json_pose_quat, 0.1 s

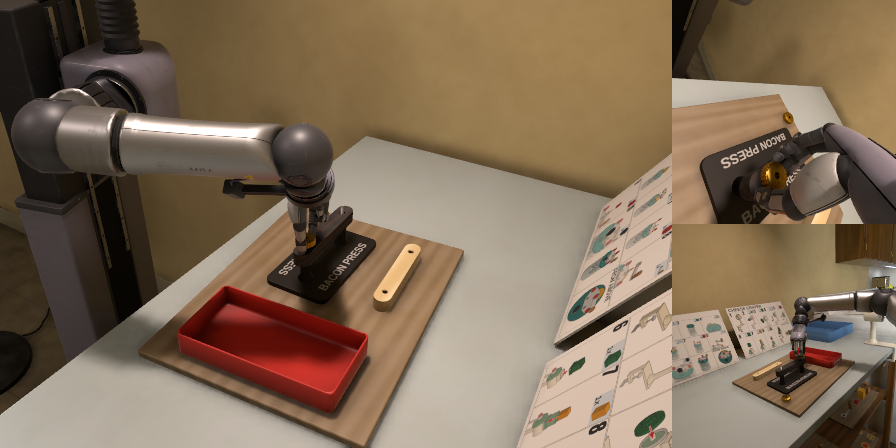R 473 -257 94, 0 -2 -100, -14 99 -2, 28, tips 14 18 105, 20 58 106, 5 59 106, -9 36 47. Base. Camera 682 -907 559, -20 81 -54, 97 26 3
{"arm": {"position": [0.473, -0.257, 0.094], "rotation": [0.002, 0.072, -0.997, 0.008], "gripper": 0.028, "thumb": [0.014, 0.018, 0.105], "index": [0.020, 0.058, 0.106], "middle": [0.005, 0.059, 0.106], "ring": [-0.009, 0.036, 0.047]}, "base": [0.000, 0.000, 0.000]}

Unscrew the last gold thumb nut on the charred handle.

{"arm": {"position": [0.472, -0.257, 0.094], "rotation": [0.002, -0.240, -0.971, 0.003], "gripper": 0.036, "thumb": [0.014, 0.015, 0.105], "index": [0.020, 0.064, 0.106], "middle": [0.005, 0.064, 0.106], "ring": [-0.009, 0.035, 0.051]}}
